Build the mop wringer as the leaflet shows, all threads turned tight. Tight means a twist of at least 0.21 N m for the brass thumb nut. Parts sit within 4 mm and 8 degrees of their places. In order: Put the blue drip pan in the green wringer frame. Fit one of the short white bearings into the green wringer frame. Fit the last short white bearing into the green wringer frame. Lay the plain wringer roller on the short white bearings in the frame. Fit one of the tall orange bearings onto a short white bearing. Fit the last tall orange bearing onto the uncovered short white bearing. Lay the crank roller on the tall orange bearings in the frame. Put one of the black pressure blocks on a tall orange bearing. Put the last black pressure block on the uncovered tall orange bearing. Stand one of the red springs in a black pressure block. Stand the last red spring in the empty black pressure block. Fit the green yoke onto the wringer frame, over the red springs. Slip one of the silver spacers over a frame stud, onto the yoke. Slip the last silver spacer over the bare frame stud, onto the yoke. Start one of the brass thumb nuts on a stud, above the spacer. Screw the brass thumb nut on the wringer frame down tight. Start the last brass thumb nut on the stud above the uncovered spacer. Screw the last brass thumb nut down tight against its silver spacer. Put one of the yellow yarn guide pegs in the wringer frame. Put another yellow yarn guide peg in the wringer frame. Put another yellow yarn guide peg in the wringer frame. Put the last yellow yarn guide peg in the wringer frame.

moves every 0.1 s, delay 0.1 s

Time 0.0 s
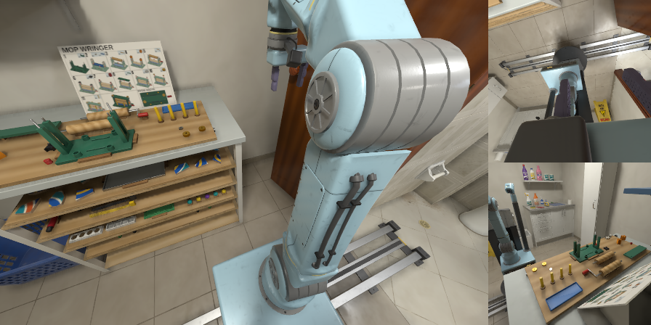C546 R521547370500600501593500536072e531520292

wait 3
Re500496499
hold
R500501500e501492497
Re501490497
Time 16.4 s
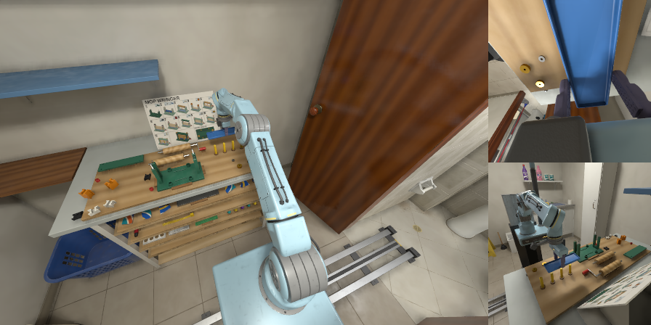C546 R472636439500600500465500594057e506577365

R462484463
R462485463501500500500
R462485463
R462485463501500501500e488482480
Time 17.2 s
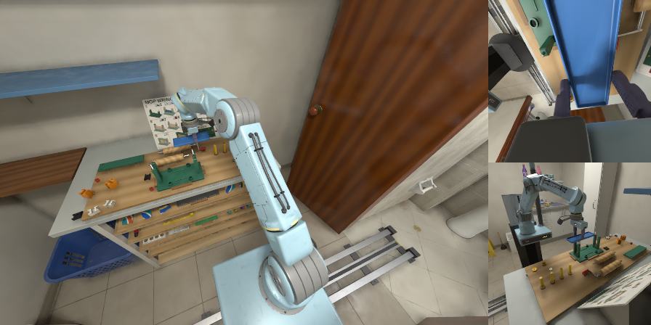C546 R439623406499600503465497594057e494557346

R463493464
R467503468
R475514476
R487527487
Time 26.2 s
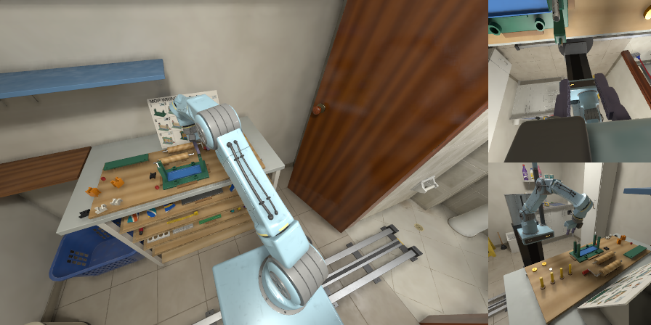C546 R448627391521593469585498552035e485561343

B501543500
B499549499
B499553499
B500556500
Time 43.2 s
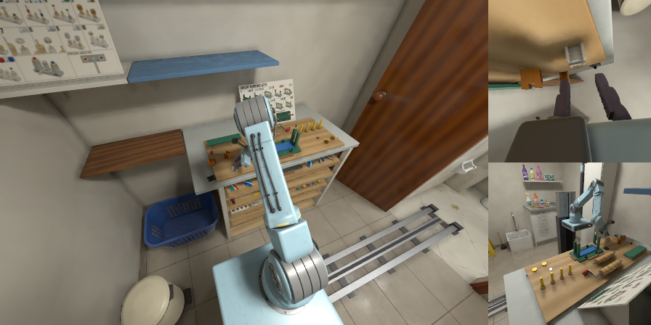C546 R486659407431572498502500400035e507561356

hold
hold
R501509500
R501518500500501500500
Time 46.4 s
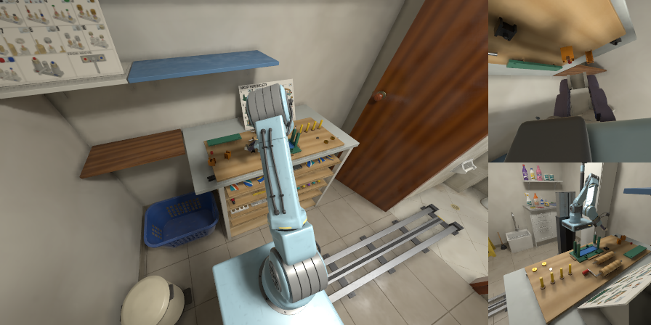C546 R509637419433572519472500404024e516551350

R545480524501519500500
R545479525501519500500
R545480524500519500500
R545480524500518500500
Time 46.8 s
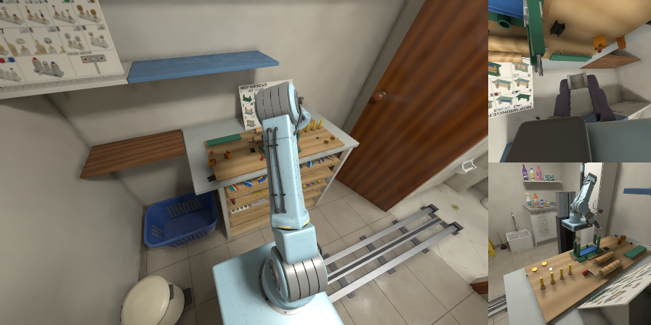C546 R529628430442572538446500416024e522551350

R546479524500519500500
R547479524501519499500
R547479524501519499500e508510509
R547480524500519500500e508513511
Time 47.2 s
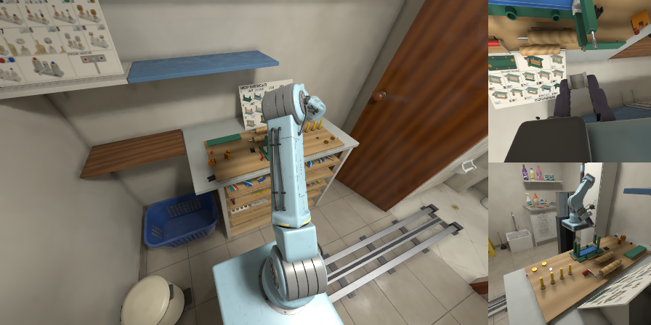C546 R548619440454572552425500434024e526553353

R546482524500518500500
R547485524501516499500
R545491522501513500500
R534505517501508500500
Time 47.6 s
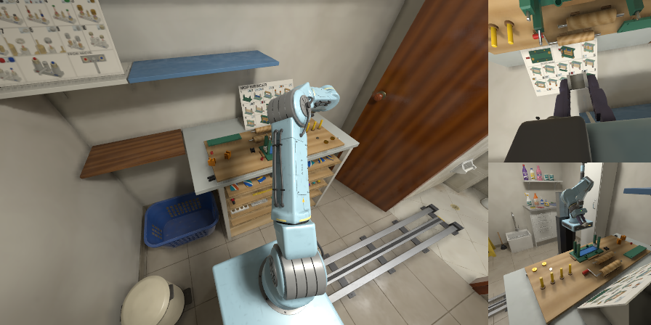C546 R569611451470572562410500456024e532559358

R522520511
R508531505
R502535501
R500537500
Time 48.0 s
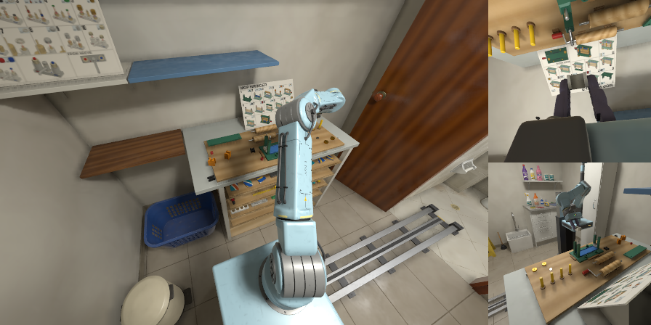C546 R579618456474572565407500463024e539567363

R500537500e498515509
R500531499e497514508
R499522499
R500511500
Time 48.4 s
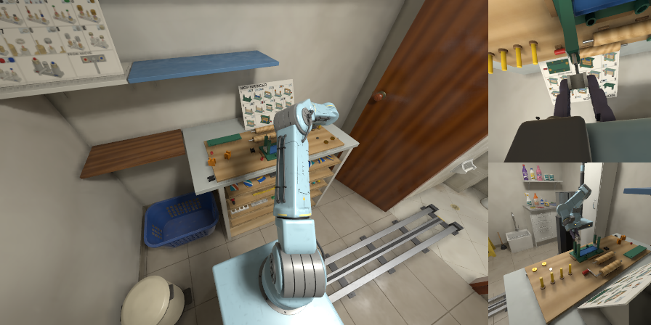C546 R579633456474572565407500463024e538573367

hold
hold
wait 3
R500501499
R500503499
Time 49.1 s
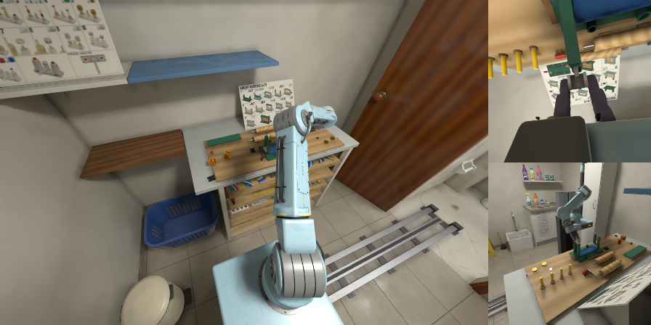C546 R579636456474572565407500463024e539574368

R500505499
R500506499
R500506500
R500506500
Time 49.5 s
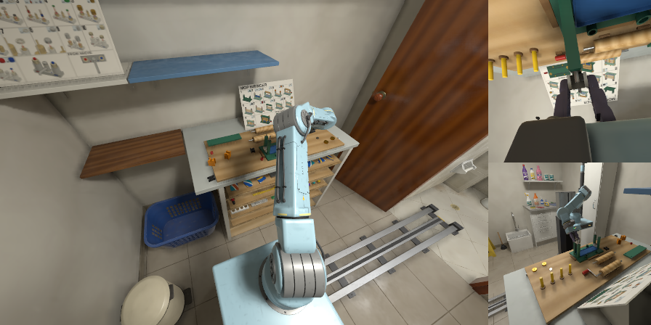C546 R579638456474572565407500463024e539574368

R500506500
hold
hold
hold
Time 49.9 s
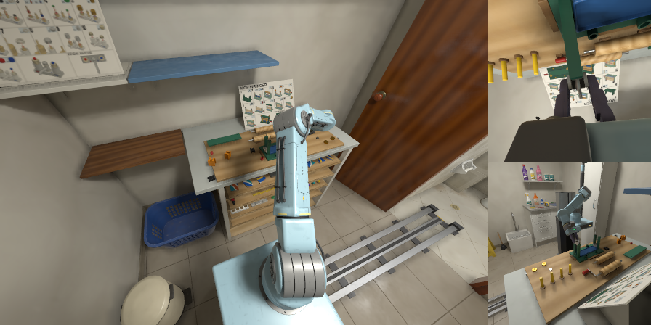C546 R579640456474572565407500463024e539575368

R500510500
R500520500
R500526500
R500527500
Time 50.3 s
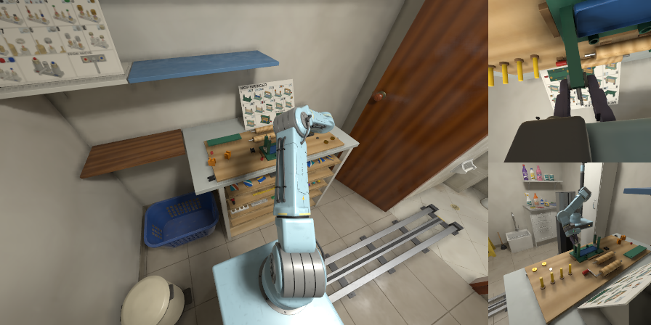C546 R579644456474572565407500463024e539577369

R500527500
R500527499
R500523499
R500518500
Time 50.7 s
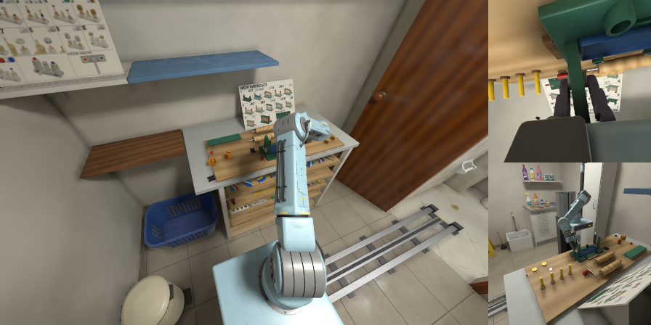C546 R579656456474572565407500463024e540583372

R500510500
hold
hold
R500500500500500500510
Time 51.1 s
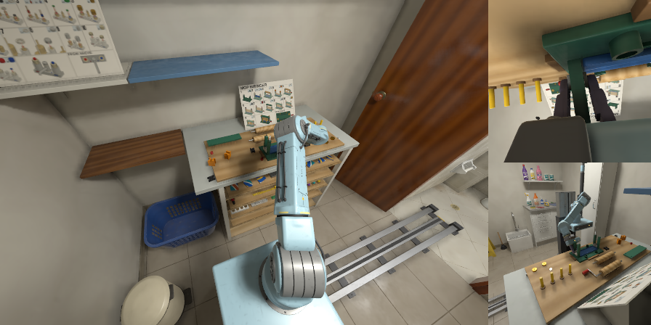C546 R579661456474571565407500463024e541586373

R500500500500500500508
hold
hold
hold
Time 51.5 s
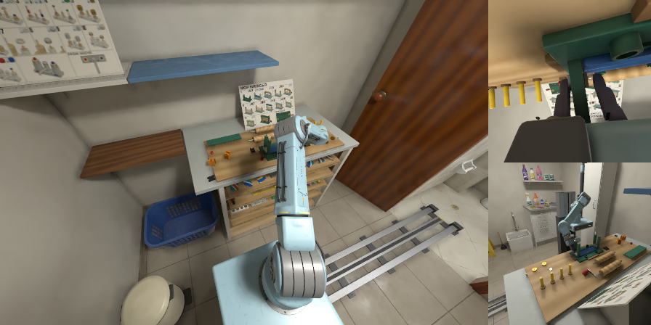C546 R579661456474571565407500463032e541586373

hold
R501500501
R502497501
R502487501
R501474500e496488496
R500465500
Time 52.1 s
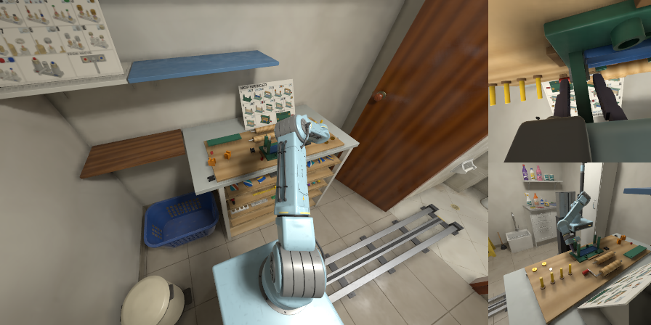C546 R580657456474571565407500463032e541585372

R500460501
R500458500
R499458500500500500517
R495461500
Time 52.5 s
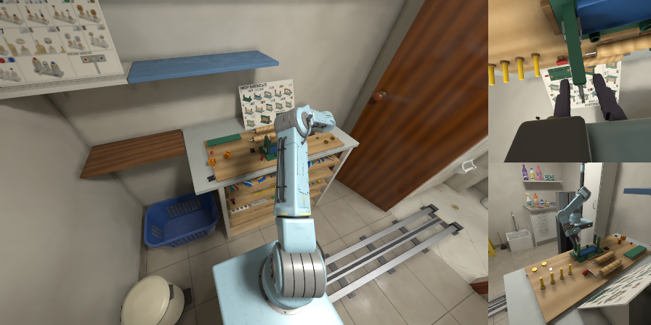C546 R580639456474571565407500463032e540576369

R489465500499498499500
R472475499496493497500
R456485498494487495500e476491495
R448495498493483493500
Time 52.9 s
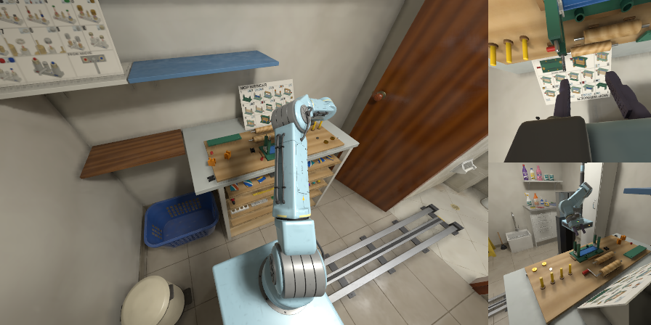C546 R571626455472575560410502456049e536569365

R446501497493480491500
R445504497493479490500
R446505497494479489500
R447506497495479489500
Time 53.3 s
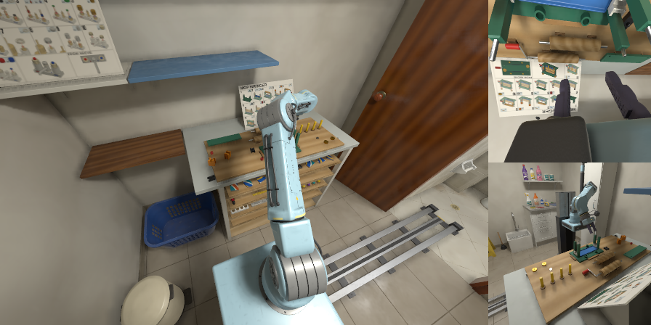C546 R548627454468584543428508431049e525567363

R447507497496478488500
R447506497497478488500
R448506498499478488500e469507497
R448505498500478488500
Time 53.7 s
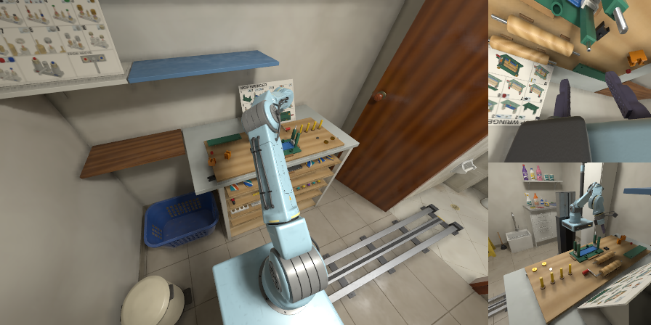C546 R525629452472591529456515411049e513568362

R447505498501478488500
R447505499502477487500
R449506499503479488500
R450508499503482491500
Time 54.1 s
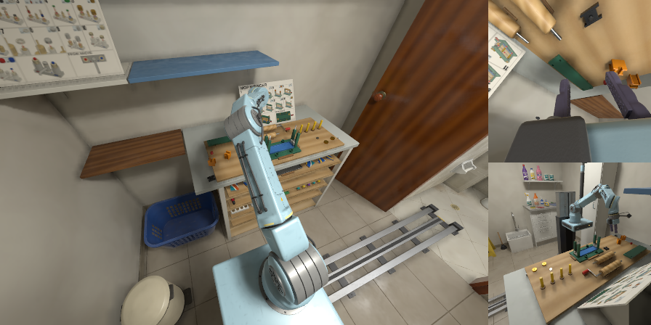C546 R502632451481595524492522403049e500571360

R454510499503486494500
R466513500502492496500
R481513500
R494508500
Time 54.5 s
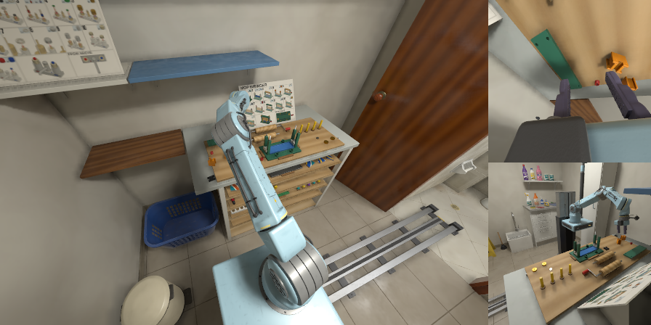C546 R485636451486596524511526404049e490575358

hold
R500500500
hold
B500499500
B500492500
B500480500
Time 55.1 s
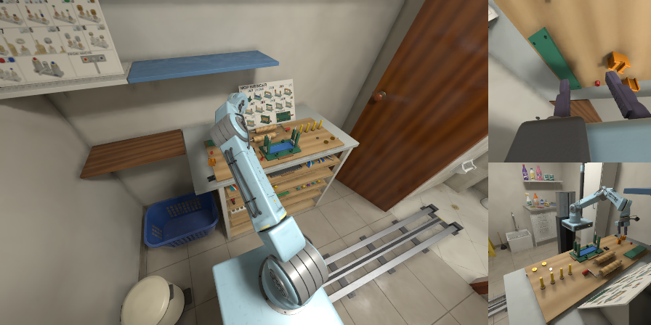C546 R484638451485596524510526404049e489577358

B500467500
B500455500
B500447499
B500442499
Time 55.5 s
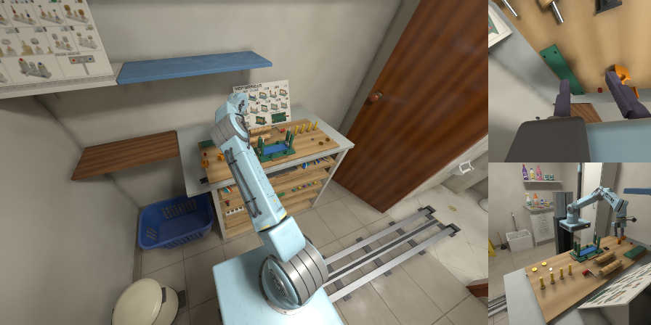C546 R484638451486596524510526404049e489577358

B501441500
B501443500
B500450500
B500459500
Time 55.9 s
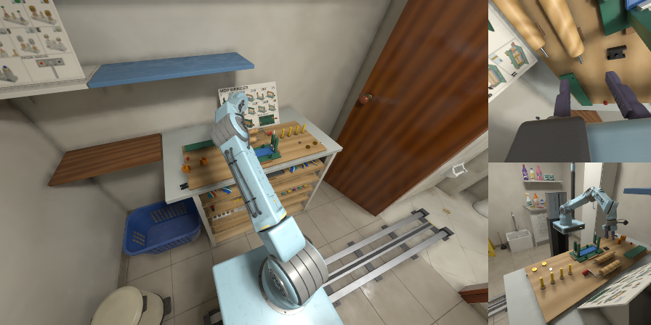C546 R484638450485596524510526404049e489577357

B500471500
B500484500
hold
hold
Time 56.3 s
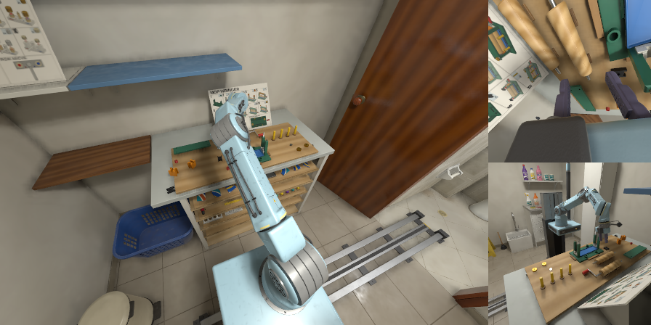C546 R483638450485596524510526404049e488577358

hold
hold
hold
hold
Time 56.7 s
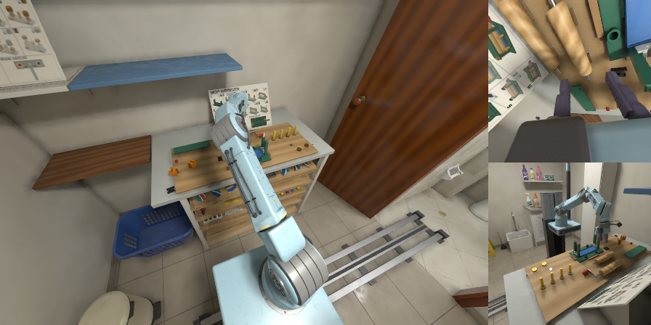C546 R484638451485596524510526404049e489577358

R494494499500499499500
R486491499501496498500
R474501499503491497500
R466515499504488495500
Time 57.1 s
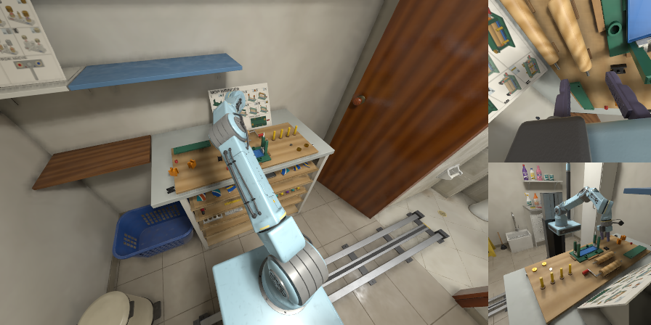C546 R479636450486596525515527405049e488576357

R467527500504487494500
R474530500504488495500
R486527501503492497500
R495518501
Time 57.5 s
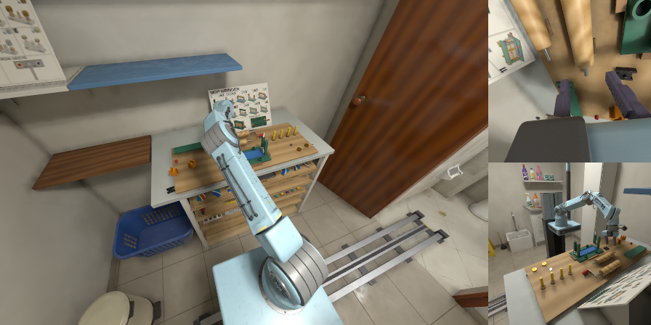C546 R467647450489595528534531411049e481582356

R500509501500499500500
R500503500
hold
hold
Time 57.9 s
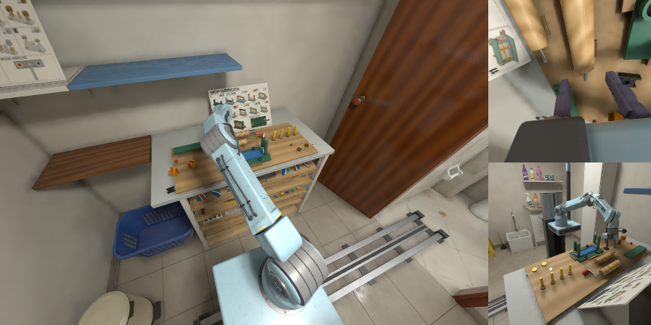C546 R466651450488595529536531412049e480585356

R509501504
R519503507
R525505510
R525506510
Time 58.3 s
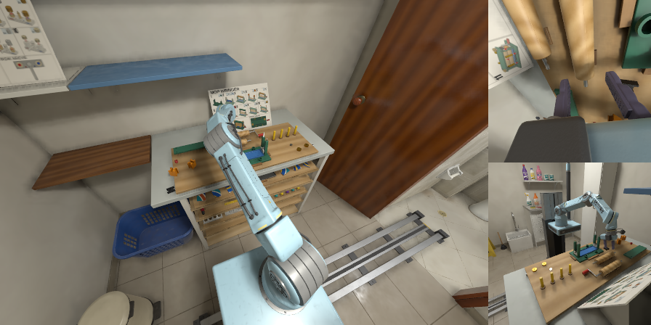C546 R471651452488595529535531412049e482585358

R524510511
R520514511
R510520510
R503524508
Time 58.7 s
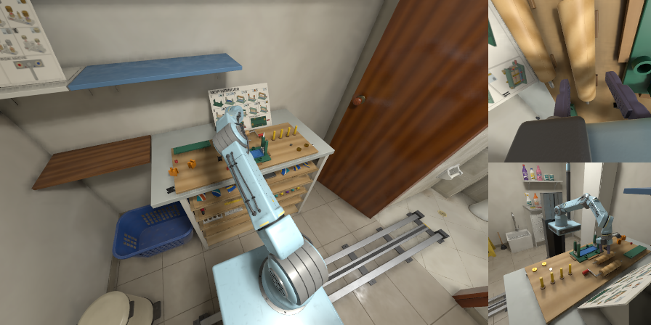C546 R481656457488595529535531412049e488588363

R499523505
R499517502
R499508501
hold
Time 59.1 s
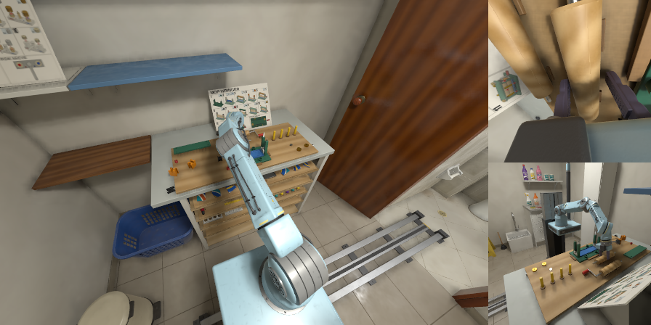C546 R481665459488595529535531412049e490595366

hold
R500499499500500500460
R500500500500500500460
R500500500500500500460
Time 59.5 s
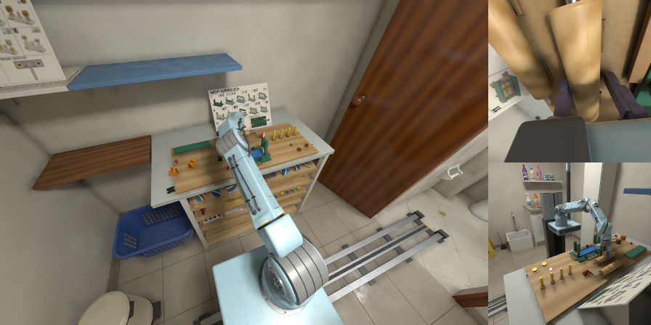C546 R481665459488595529535531412043e490595366

R500500500500500500460
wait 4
R499500500
hold
hold
R499487501
R499473501
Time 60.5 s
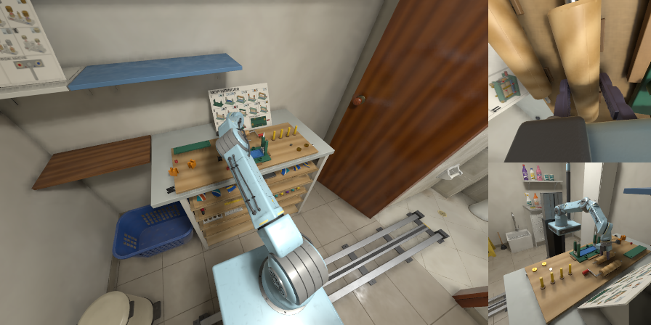C546 R481665459489595529535531412039e490595366

R500462500
R500458500
R501456500
R503456498498501500500e505487497
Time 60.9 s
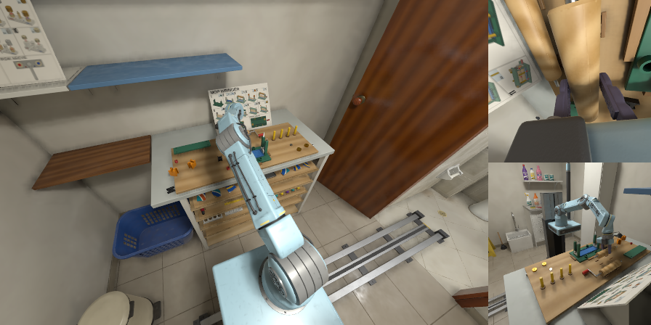C546 R480651459488595529535531412039e491589364

R509456489493500497500
R517458478487500495500
R526462469483500494500
R532468465481500493500
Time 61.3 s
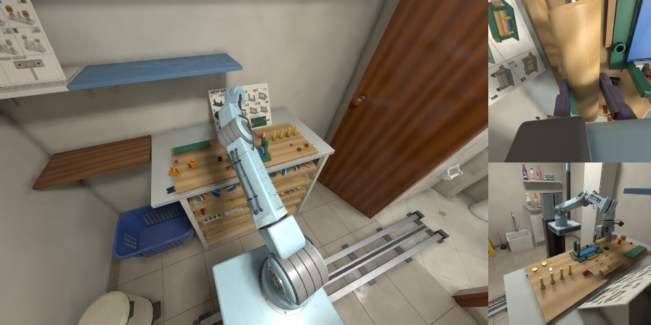C546 R484632454492598519536521409039e494582363

R534473461481500492500
R535480460481500493500
R528498467485500495500
R520517477490500496500
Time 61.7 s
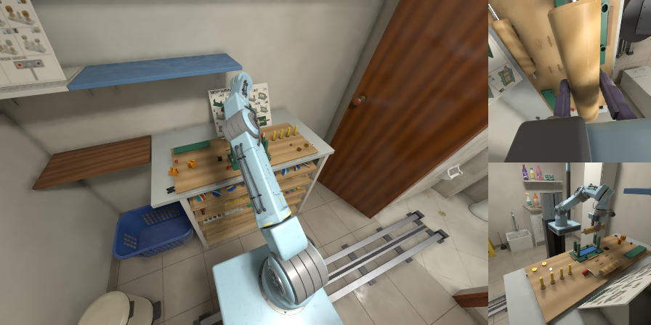C546 R498620438503600493537492407039e498574361

R510531487
R503536495
R501539499
R500539500e490517504
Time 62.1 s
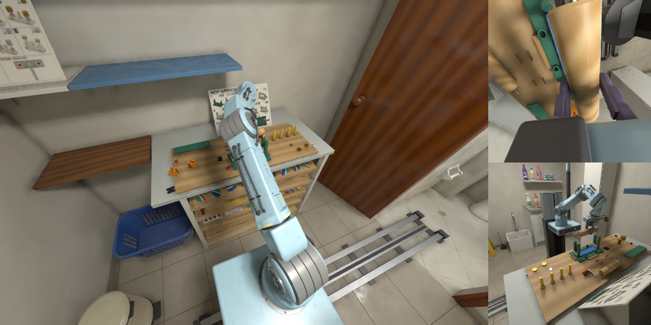C546 R504631432506599484537483409039e495574359

R500537500
R500537500
R500530500
R500522500
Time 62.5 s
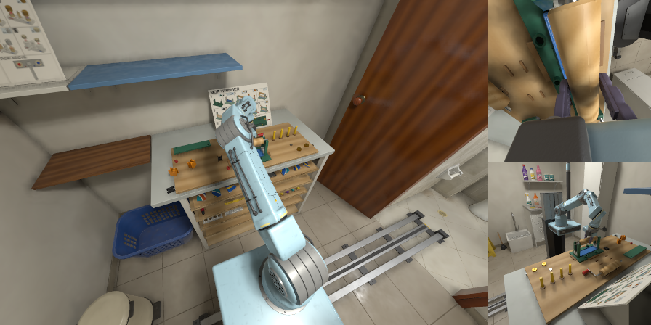C546 R504648432506599484537483409039e492581361

R500511499
hold
hold
R500499500
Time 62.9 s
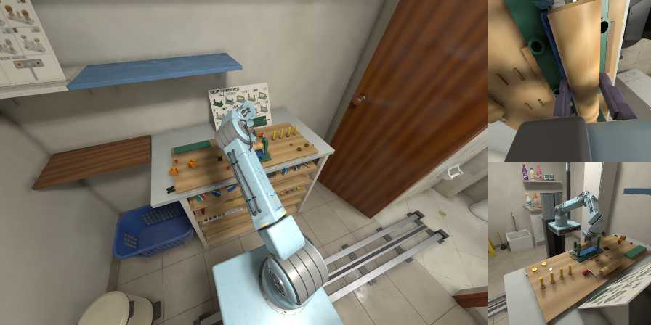C546 R504654432506599484536483408039e491583362

hold
R500501500
R500503500
R500505500499500501500
R500505500
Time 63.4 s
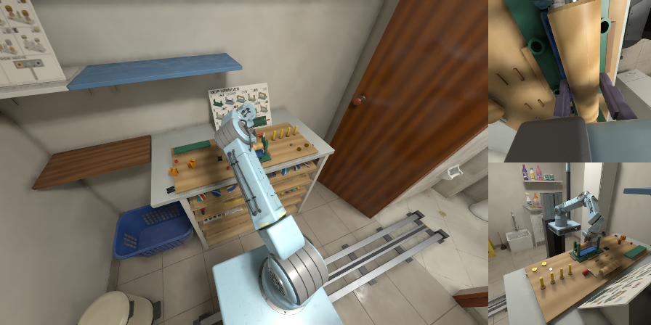C546 R504655432506599484537483409039e491584362

R500505500500500500500
R500505500
R500506500
R500506500
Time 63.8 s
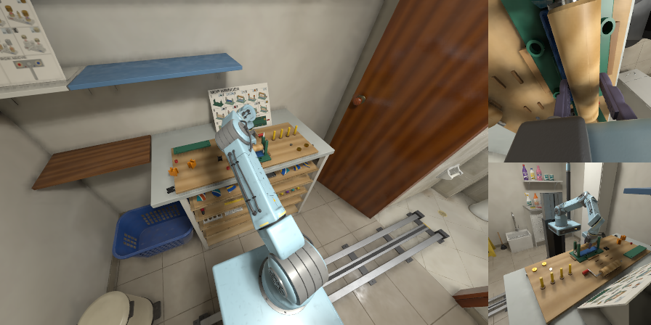C546 R504657432506599484537483409039e491585363

R500505499
R500505499
R500505500
R500505500
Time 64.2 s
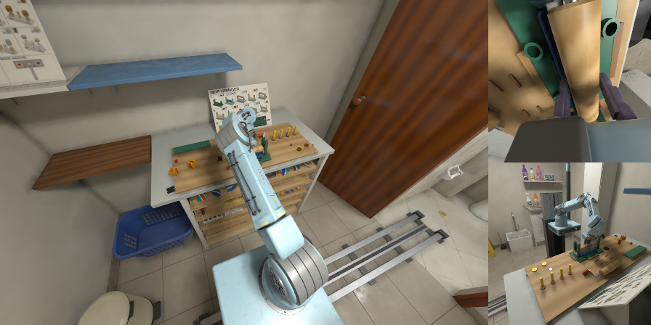C546 R504660432506598484537483409039e491586363

R500505500
R500504500
hold
R500500500
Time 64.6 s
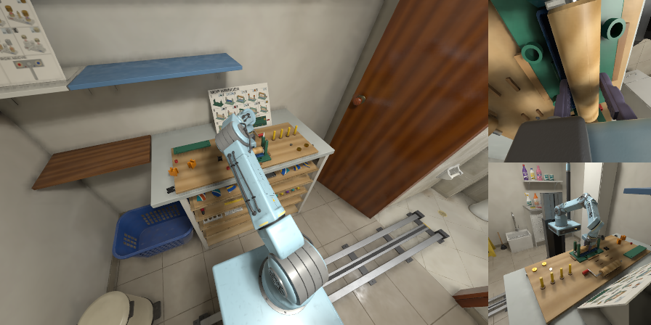C546 R504662432506598484537483409039e491587363

hold
hold
R500500500500500500510
R500500500500500500508
hold
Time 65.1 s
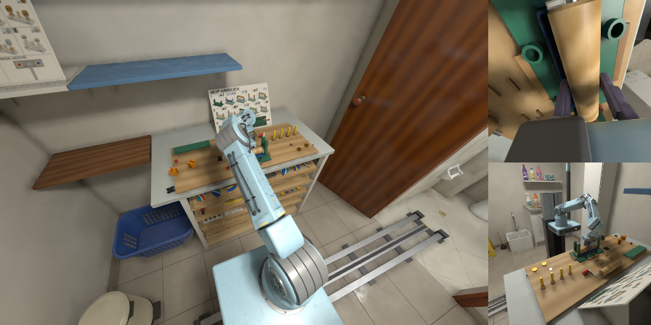C546 R504662432506598484536483409045e490587363

hold
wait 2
R499500501
R499498503
R499487504
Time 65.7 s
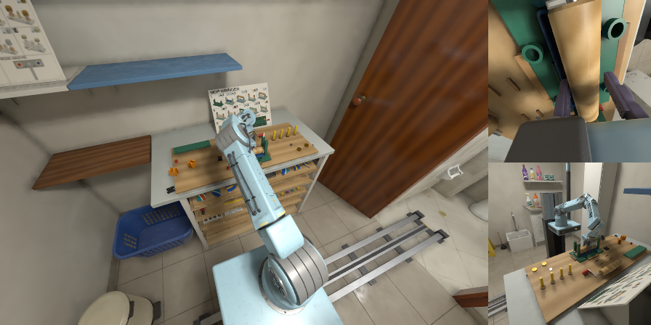C546 R504662432506598484537483409047e490587364

R499474503
R499463502
R499459501500500500488
R499458501
